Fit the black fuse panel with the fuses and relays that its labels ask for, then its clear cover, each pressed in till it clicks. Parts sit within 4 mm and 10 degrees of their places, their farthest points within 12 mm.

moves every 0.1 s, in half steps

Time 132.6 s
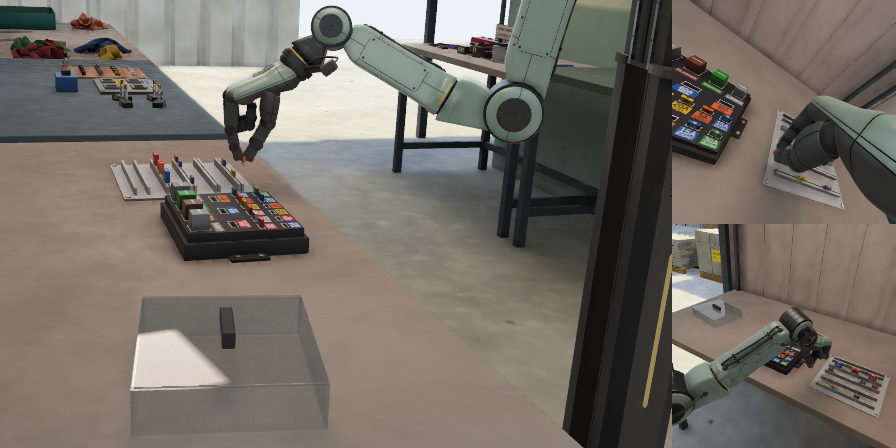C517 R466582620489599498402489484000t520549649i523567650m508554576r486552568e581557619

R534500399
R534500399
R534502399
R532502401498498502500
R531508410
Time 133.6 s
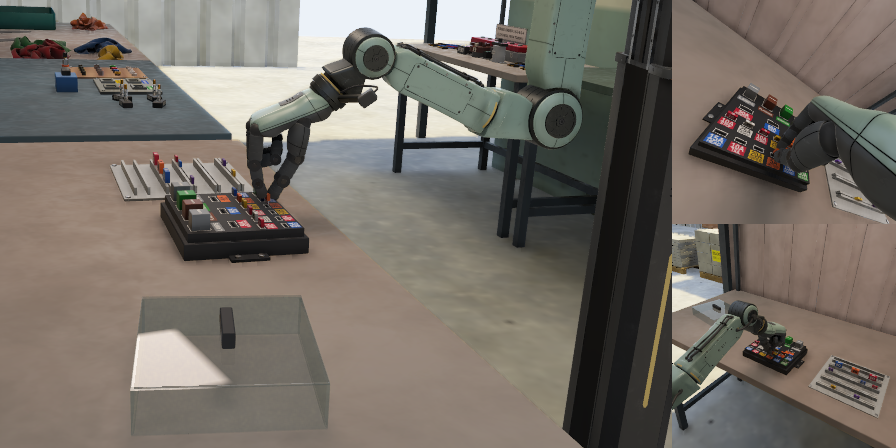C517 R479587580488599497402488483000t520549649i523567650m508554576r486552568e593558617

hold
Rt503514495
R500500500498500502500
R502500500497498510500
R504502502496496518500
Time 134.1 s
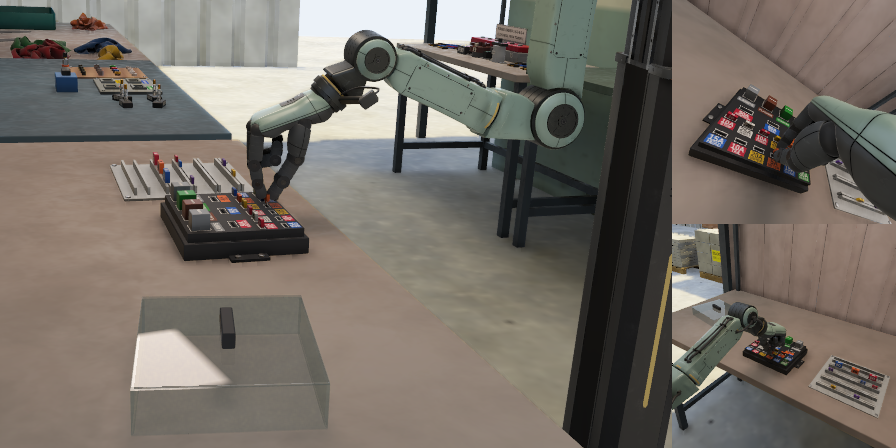C517 R479587580485599496403484483000t520548649i523567650m508554576r486552568e595558617

R506504505496496520500
R506504505496496520500
R502506502499498514500
R500510500
R500510500
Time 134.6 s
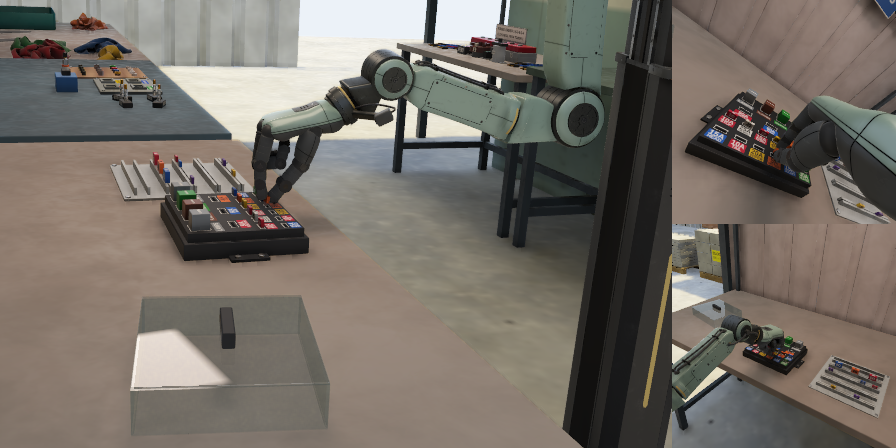C517 R479588581472596493406471481000t520549649i523567650m508554576r486552568e604558620

R500508500
R500508500
R500508500
hold
hold
R500504500
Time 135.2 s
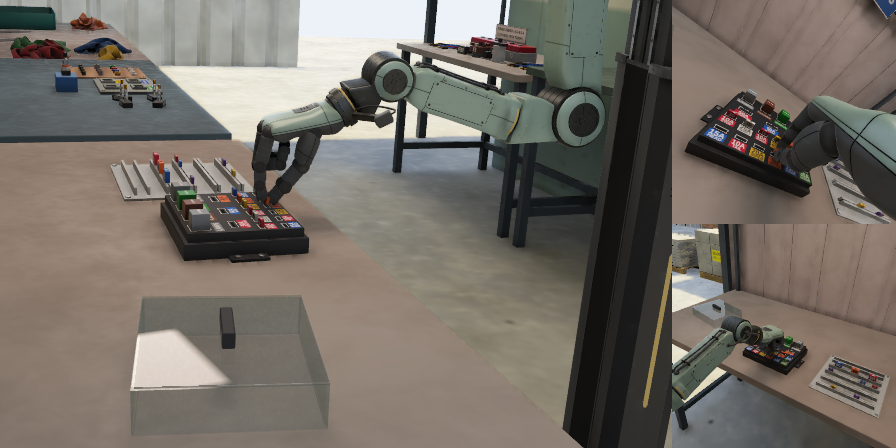C517 R479588581471596493406471481000t520549648i523567650m508554576r486552568e604558620

R500498500
R498494500
R498492500
R500494500
hold
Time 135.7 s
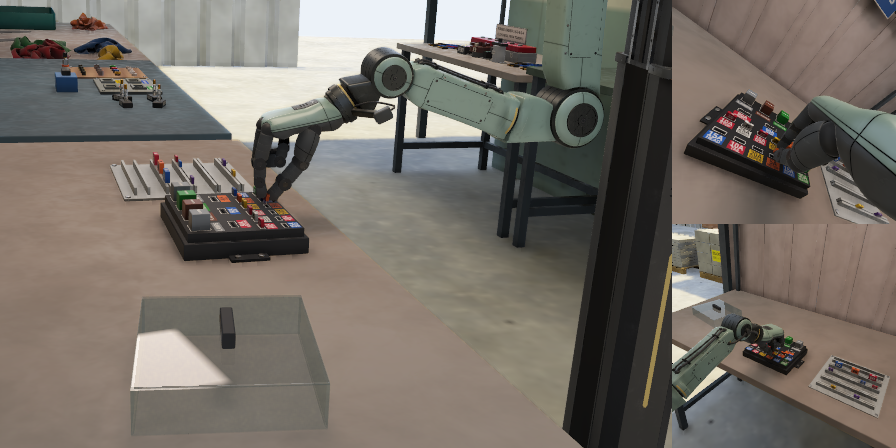C517 R479587581472596493406471481000t520549649i523567650m508554576r486552568e603558620

hold
hold
R498500498501504490500
R496500498504506482500
R494500497506508478500
R494502499506508478500
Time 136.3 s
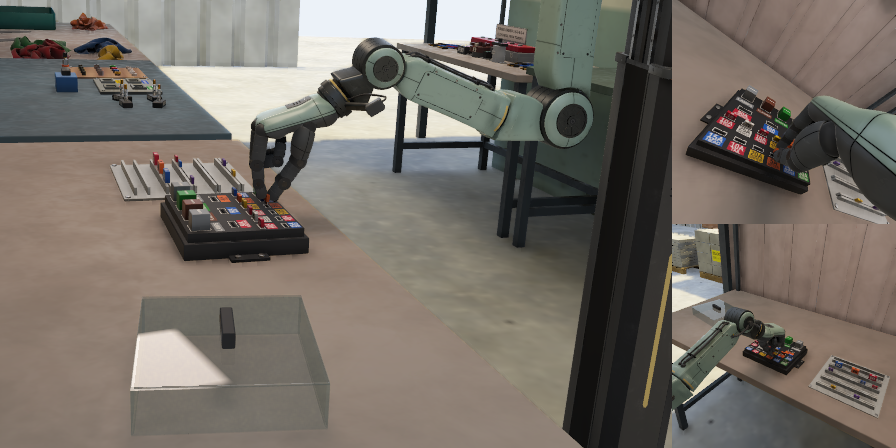C517 R479587580482598497403482484000t520549649i523567650m508554576r486552568e597558618

R496504500503504486500
R500508500
R502508500
R502510500
hold
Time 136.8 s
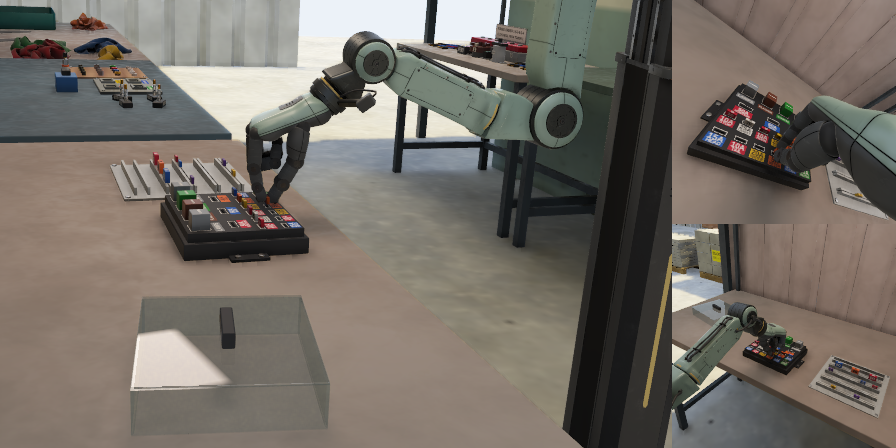C517 R479588581488599498402488486000t520549648i523567650m508554576r486552568e593558617

hold
R500508500502500498500t504517494i502481493
R500510500503500494500t505526488i504473487m500500501
R500514500501500490500t505527488i505471486
R500520502501500488500t506528488i506470486
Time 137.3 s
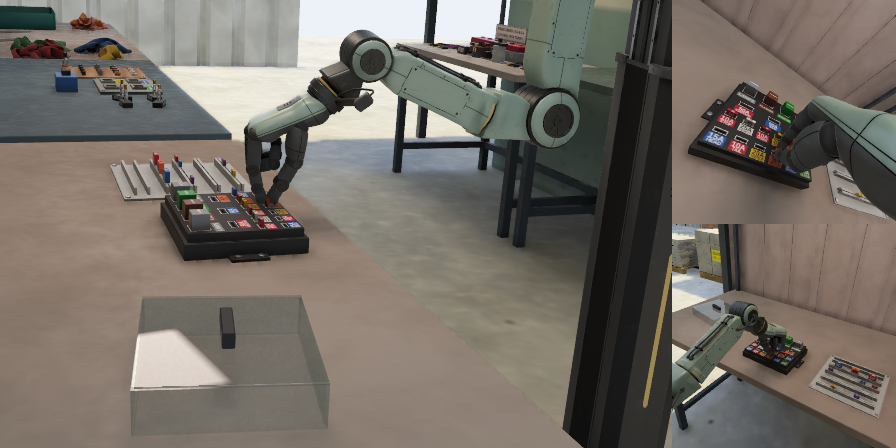C517 R479589580491600499401491486000t520550648i523567650m508554576r486552568e591558616

R502522500501500488500
R502524502503500490500
R502526502
R504526502t504528487i506471486m500500499
hold
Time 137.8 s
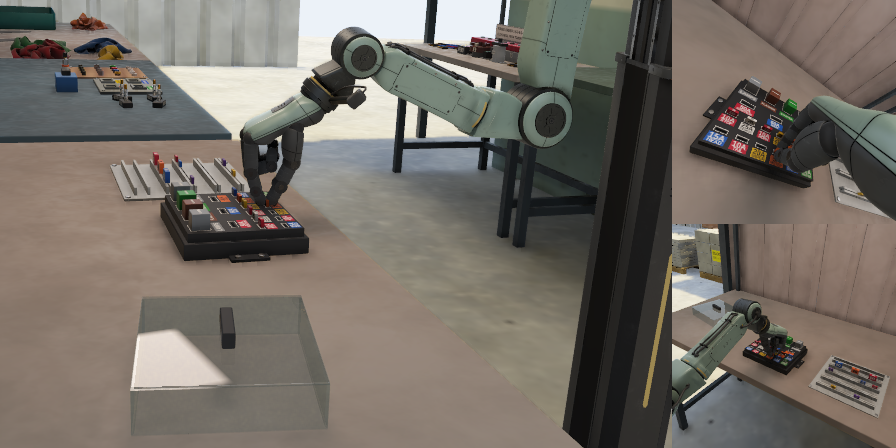C517 R479590580496600499401496486000t520550648i522567650m508554576r486552568e588558615

R504526502
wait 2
R502518502t503522491i505477490r500500499
R502512502t502515495i503483494
R500506502t501511497i502488496
R500500502t501508497i501491497
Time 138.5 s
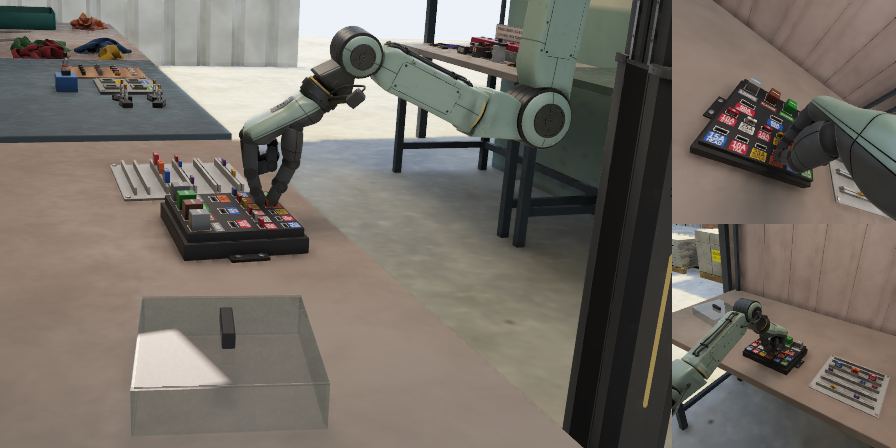C517 R479589580497600500401497486000t519549648i522567650m508554576r486552567e588558615

R500494502t501506498i501493498
R500490502t501505498i501495498m500500501r500499501
R500490500t501505499i501496499m500500503r500499503
Rt501504499i501497499m500499504r500498504
R500494500i500498499m500499505r500499504
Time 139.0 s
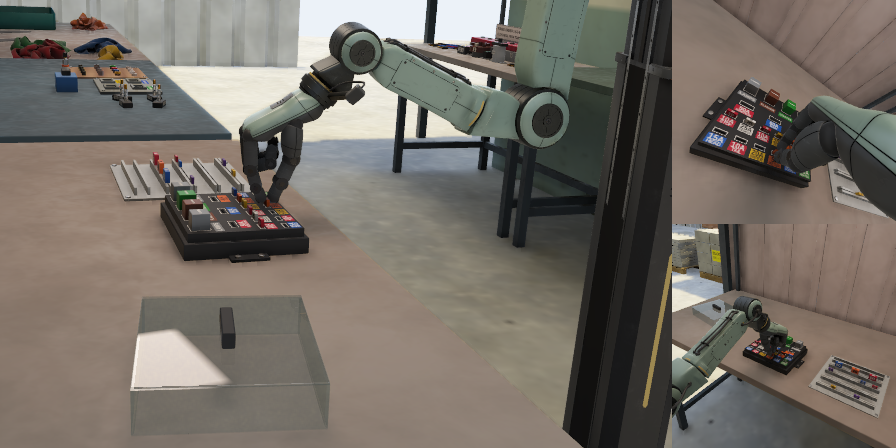C517 R479588580497600500401497486000t519548649i522567650m508553578r486551569e587558615

Rt501502499m500499505r500499504
R500502500t500504498i500497499m500500504r500499504
R500506500t501505499i501494499m500500503
R500512500i501495499
R502516500r500500501
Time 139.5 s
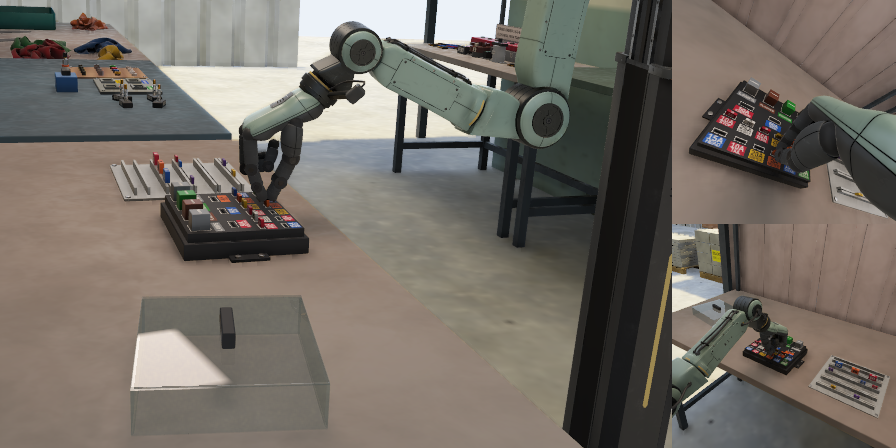C517 R479588580497600500401497486000t520550648i522564650m508553584r486549575e587558615

R504522502m500500501
R504526502
R504528502
R504528502
hold
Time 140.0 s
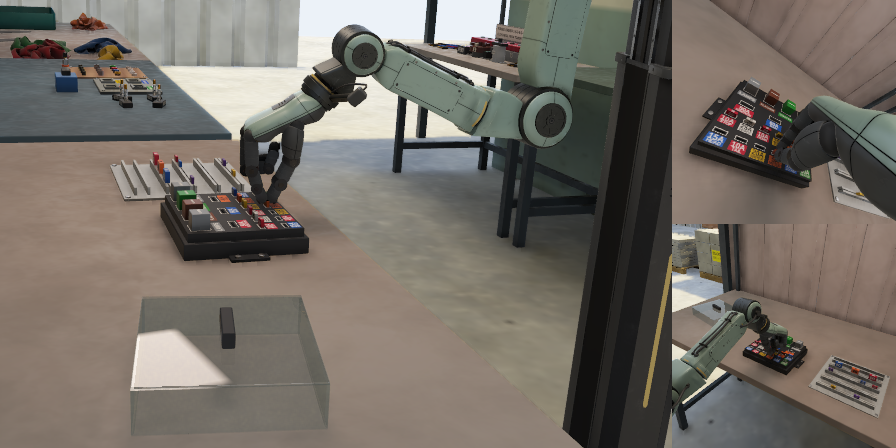C517 R479589580496600499401495486000t519550648i522565650m508553585r486549575e588558615

hold
R502520500t500502499i500497499
R502512500t500501500i500500501
R500506500t500499500i500501500
R500500500
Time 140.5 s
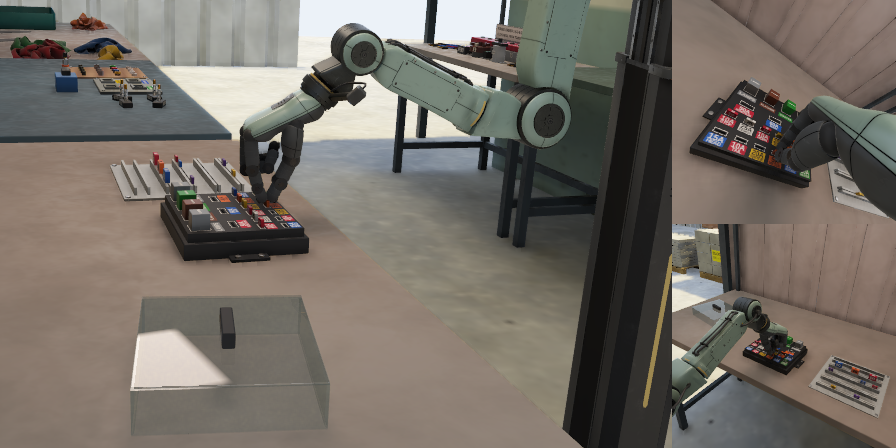C517 R479588580497600500401497486000t519550648i522566651m508553585r486549575e588558615

R500500500t500499500i500502499
R500496502t501498500i500502500
R497484506t500494500i499506500
R495474516t501488500i499509500m500500502r500500502
R486478545t500488500i499509500m500500503r500499503
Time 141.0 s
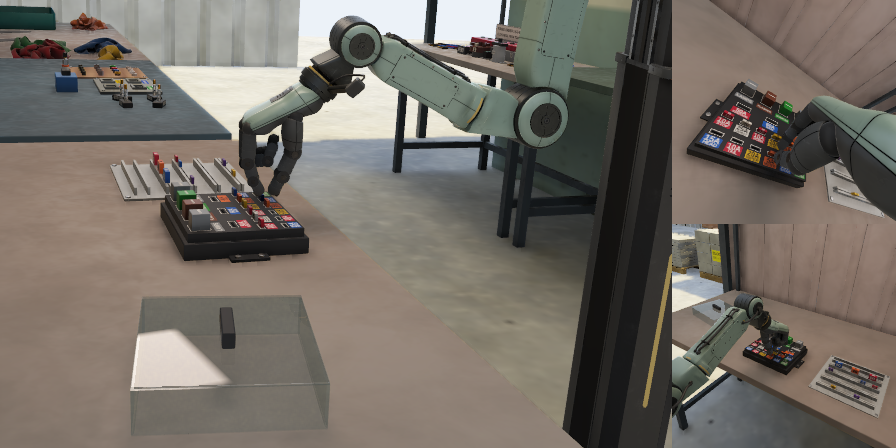C517 R478585582497600500401497485000t519544648i522571650m508553585r486549575e586558615

R477484576500500502500i499505500r500499504
R471492594m500500502
R470498600500498502500m500500502
R468502601500498504500
R468500601
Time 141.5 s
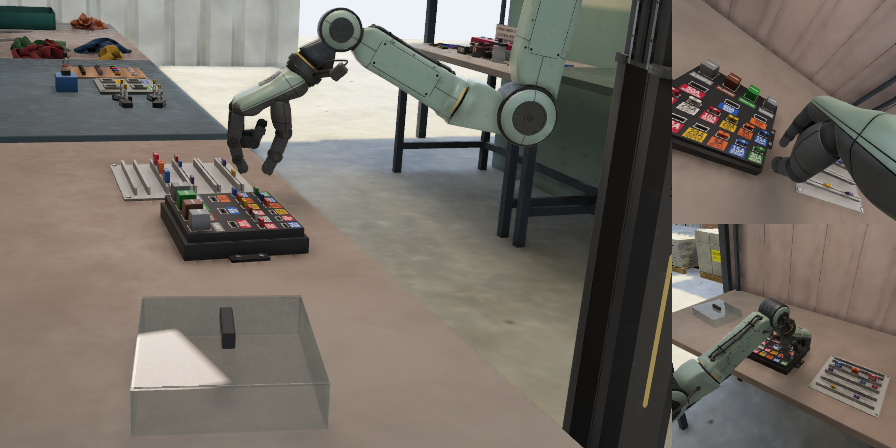C517 R471583606495600499401495484010t519536648i521576650m508552589r486548579e583557617

R468500601
R468500601502500504500
R468500601
R470502600
R473508590500500502500
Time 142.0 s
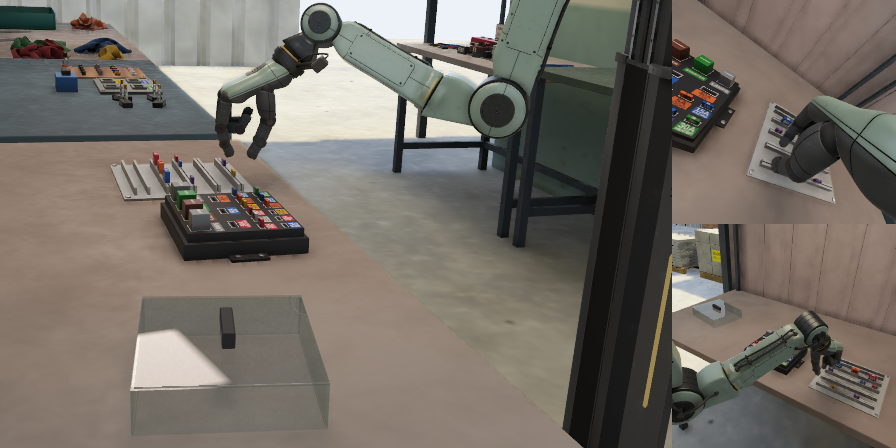C517 R462583635493600499402493484010t519536648i521576650m508553589r486548579e573556623

R477516574500500504500
R486522547
R494524522
R499514506
R500504500
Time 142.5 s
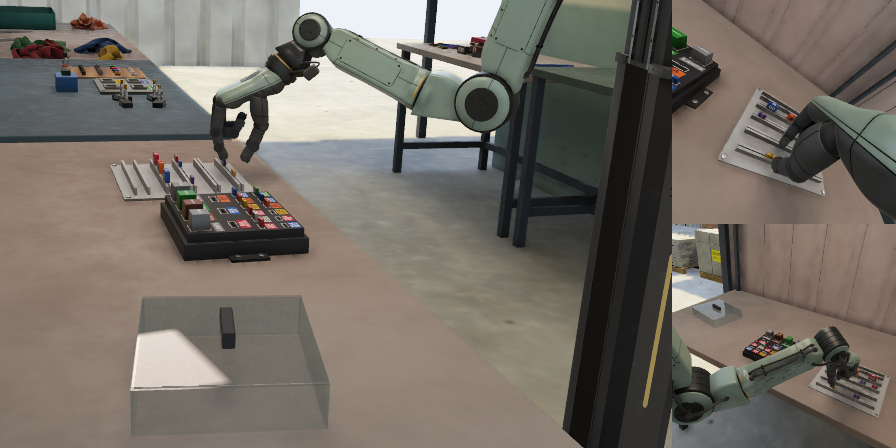C517 R458588646491600498402491484010t519536648i521576650m508553589r486548579e570555627

hold
hold
R500512496t500501500
R501524494t500504500i500496500
R501526494
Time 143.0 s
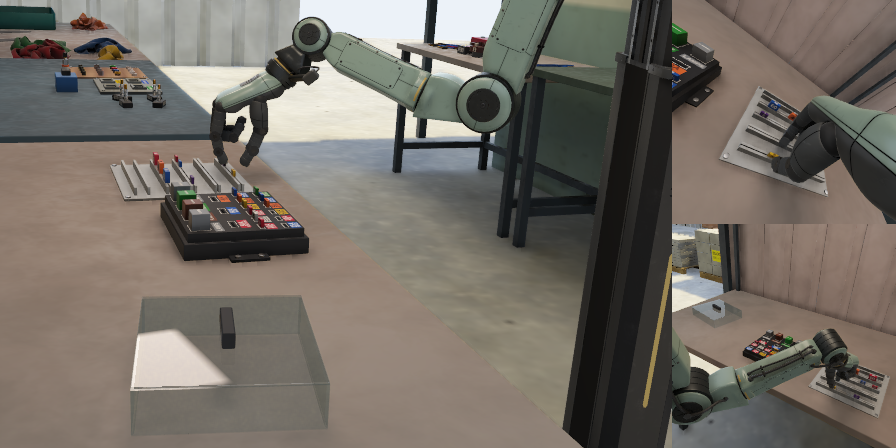C517 R458591645491600499402491484009t519537648i521576650m508553589r486548579e571555626

R500520498
R500514500t500503500i501496500
R500508500t500503500
Ri501496500
Rt500503500i500496500
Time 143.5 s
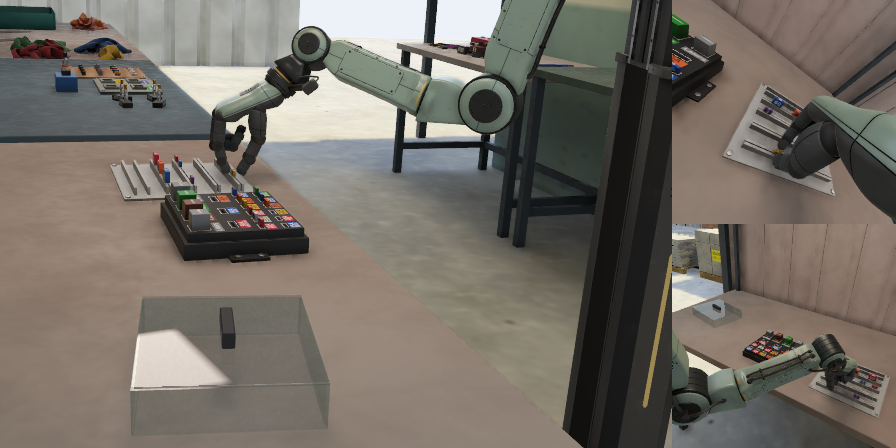C517 R458594645491600499402491484000t520542648i522570650m508553589r486548579e571555626

Rt500503500i500496500
Rt500503500i500496500
Rt500503500i501496500
Rt499504500i500497500
Rt500504499i501496499m500500499
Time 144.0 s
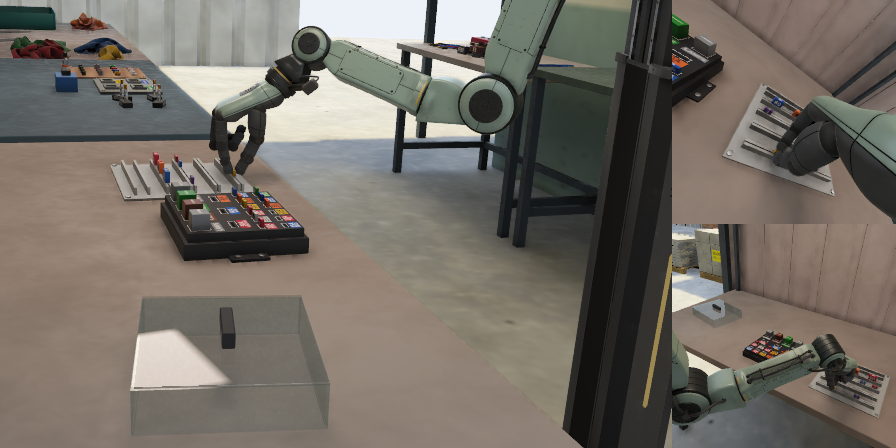C517 R458594645491600499402491484000t520545649i522566651m508553589r486548579e571555626

Rt501509497i502490496m500500496r500500497
Rt502514495i503485494r500500496
Ri502486494m500500496
R500498500t502514495i502486495m500500496r500500497
R502484500m500500496r500500497
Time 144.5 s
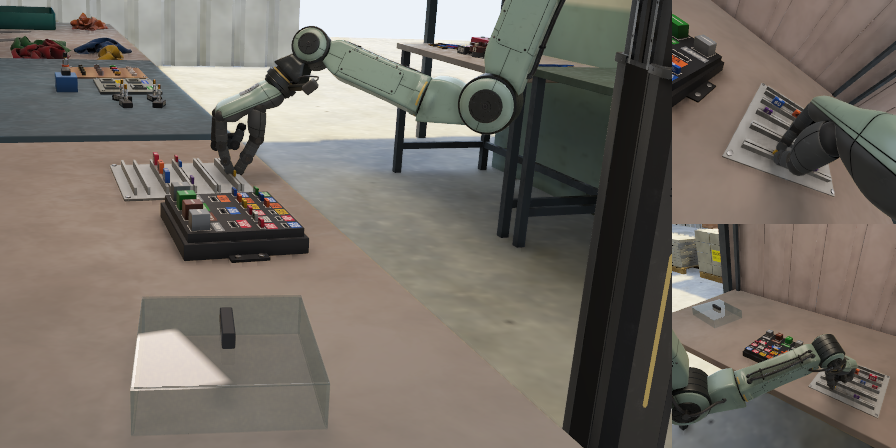C517 R458594645491600499402491484000t520546648i522564650m508553584r486548575e571555626

R502466496m500500496r500500497
R508448477m500500496r500501497
R515442449m500500496r500501497
R523458422
R529480404500502500500m500501497r500501497
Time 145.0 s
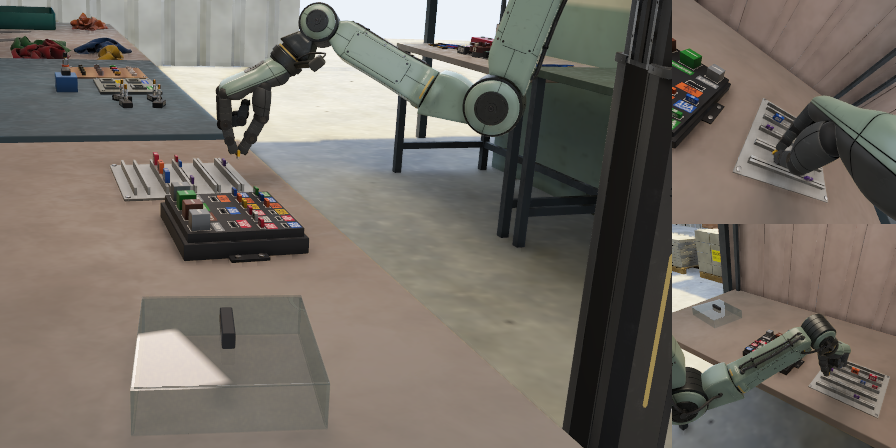C517 R461582635491600499402491484000t520546648i523564650m508553578r486549571e574556623

R534496397
R534500397
R532500397500500500500r500502499
R532500397
R532502397
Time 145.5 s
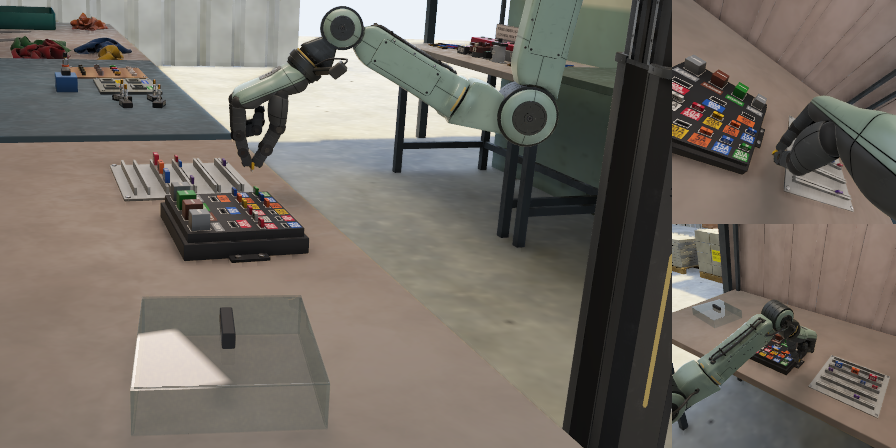C517 R470581606491600500402491485000t520546648i523564650m508554576r486551568e585558617

R532502397498502500500
R532500399
R534502401
R531510409
R523516422
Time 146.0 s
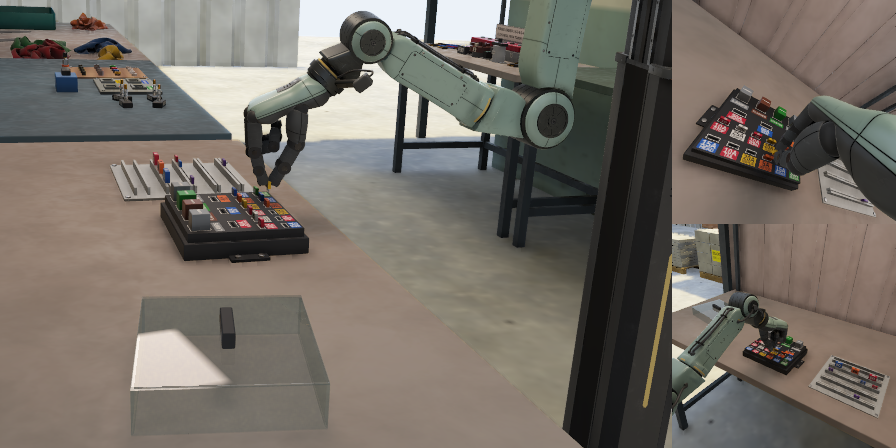C517 R479582579490600500401491487000t520546648i523564650m508554576r486552568e590558615

R515522451498500500500
R506522478
R503516494
hold
hold
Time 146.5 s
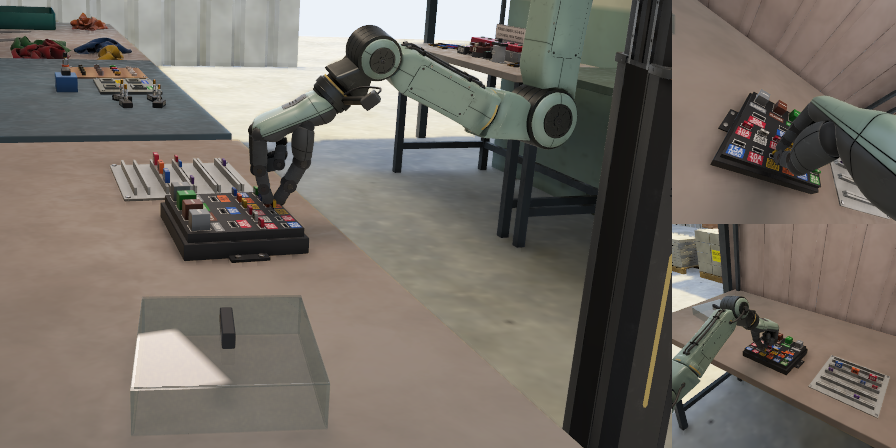C517 R481586572490600499401490487000t520546648i523564650m508554576r486552568e591558615

hold
R500502502500500502500
R500504504500502504500t503514495r500500499
R500506502
R500508500
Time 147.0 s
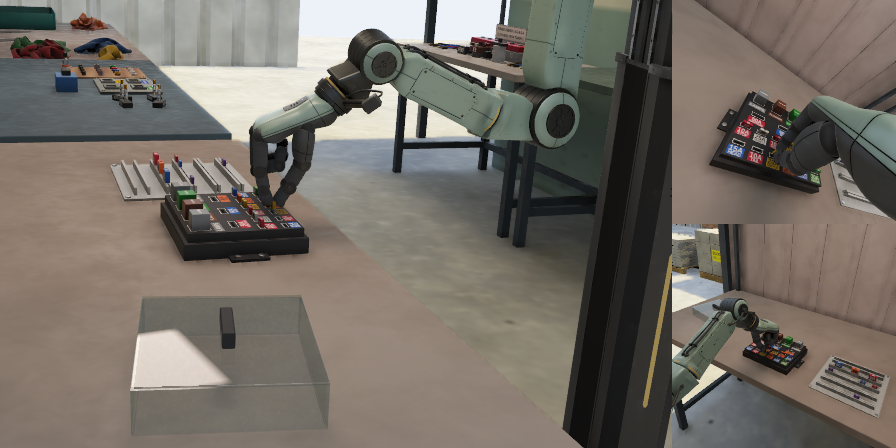C517 R481587572489599499401489488000t520546648i523564650m508554576r486552567e592558616

R500508500
R502508500
R502508500
hold
hold
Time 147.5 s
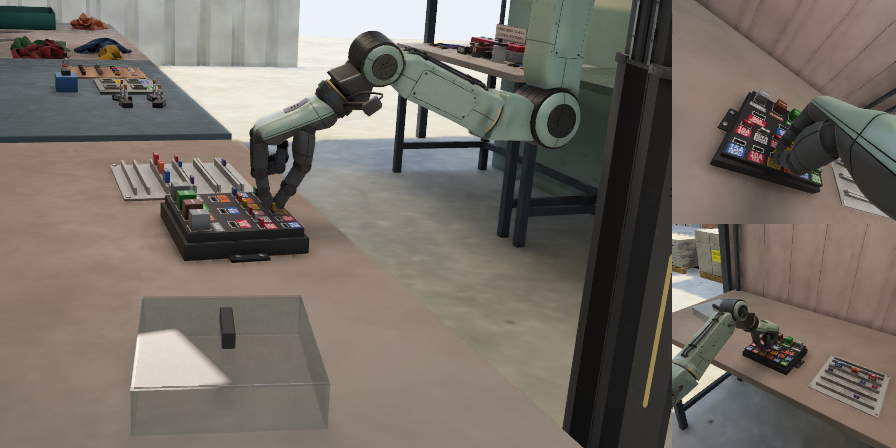C517 R481588572488599499401488488000t520547648i523564650m508554576r486552567e592558616

R500508502500500498500t504521492i503478490r500500501
R500510502501500494500t505527488i505472486
R500514500501500490500t505527488
R502518500501500488500i503471485
R502520502503500490500i505472486
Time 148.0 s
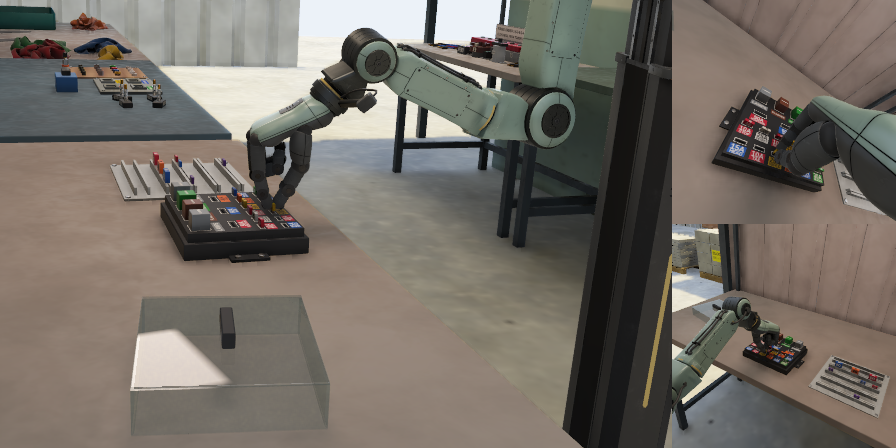C517 R481589572494600499401494488000t519548647i522564650m508554576r486552568e590558615

R502524502503500492500
R502524502
R504524504501500494500t504527488r500500499
hold
R504524502
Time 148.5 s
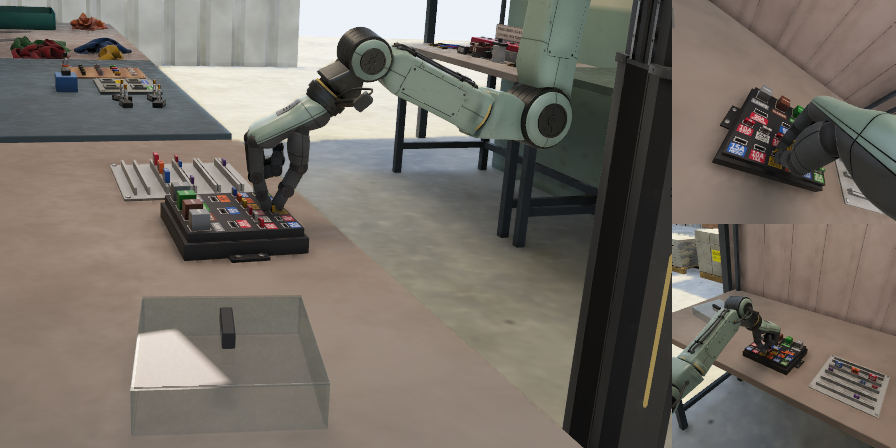C517 R481589572496600499401496487000t519548647i522564650m508554576r486552567e588558614

hold
hold
R502512502t503521492i504478490m500500499
R502506502t503514496i503484494
R500502502t502510497i502488496
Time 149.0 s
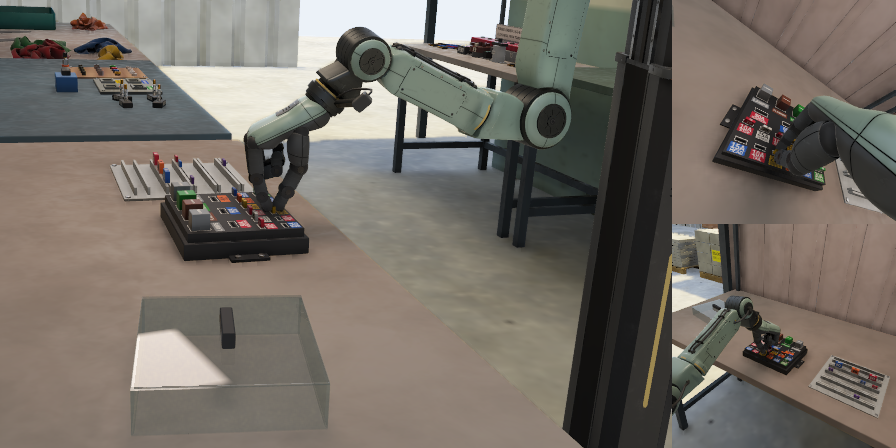C517 R481589572497600500401497487000t519547648i523564650m508554575r486552567e588558614

R500496500t501507498i500491497
R500492500t501505499i500494498
R500490500t500504499i500495498m500500502r500500501
R500490502t501503499i501496499m500500503r500499503
Rt501502499i501497499m500499504r500498504
